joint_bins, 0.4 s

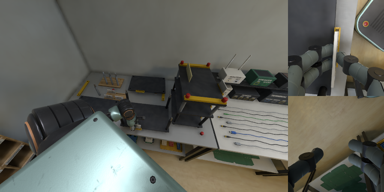R joints -40 12 130 0 -85 -70, 226 -302 812, 9 -15 -98, 21 97 -12, 36, tips 0 -27 145, 12 26 147, -12 26 147. L joints -28 31 136 29 -95 55, 290 278 889, 12 -7 -99, -84 -54 -6, 0, tips 0 7 145, 12 -9 146, -12 -9 146. Torso joints 785. Base. Head 40 50. Camera 109 49 1542, 49 41 -77, 64 -77 0

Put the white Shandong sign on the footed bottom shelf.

128 129 128 128 128 128 73 128 128 128 128 128 128 128 128 128 129 122 124 123 129 122 0 128 128 128 128 128 128 128 128 128 128 128 128 128 128 128
